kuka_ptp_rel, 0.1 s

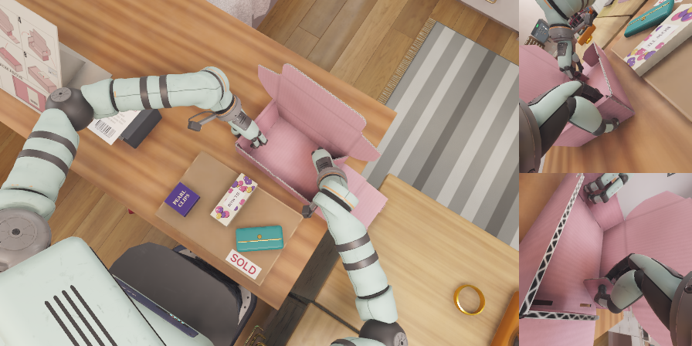R joints 46 44 -42 105 55 -70 19, 557 -137 34, 37 -18 -91, 60 79 8, 0, tips 15 30 91, 16 42 92, 5 38 52. L joints 63 43 -57 87 112 -70 -21, 504 62 29, 0 -3 -100, -7 100 -3, 24, tips 14 -23 103, 18 -56 104, 3 -63 105. Torso joints 259. Base. Camera 227 -119 976, 23 11 -97, 53 -85 2

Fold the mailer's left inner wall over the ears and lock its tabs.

L: PTP_REL {A1 -0.90, A2 0.00, A3 1.02, A4 -0.58, A5 1.51, A6 0.01, A7 -2.49}
L: GRIP(6.4)
L: SET_thumb({thumb_x 0.1, thumb_y -1.4, thumb_z -1.0})
L: SET_index({index_x 0.1, index_y 1.6, index_z -0.5})
L: SET_middle({middle_x 0.0, middle_y 1.3, middle_z -0.5})
